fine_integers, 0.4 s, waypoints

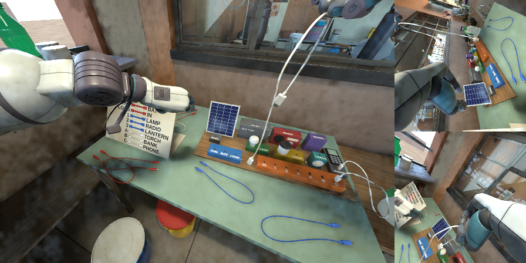R 546 -150 564, 28 10 -95, 90 33 30, 0, tips 24 49 134, 28 65 136, 9 56 79. L 645 122 305, 73 -5 -69, -5 99 -12, 11, tips 21 -36 153, 23 -80 155, 9 -54 93. Base. Camera 232 12 575, 75 10 -66, 14 -99 0
54575,-14992,56446,16835,24157,3673,0,2408,4866,13420,2773,6479,13581,891,5570,7944,64499,12212,30524,-1231,23256,-1187,1066,2112,-3606,15343,2316,-8032,15497,878,-5391,9318,0,0,0

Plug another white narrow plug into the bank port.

54570,-15049,56446,16838,24158,3676,117,2510,5428,13149,2867,5985,13315,893,5496,7952,64431,12208,30532,-1228,23254,-1184,1066,2103,-3613,15343,2313,-8020,15497,876,-5459,9231,0,-5,-470
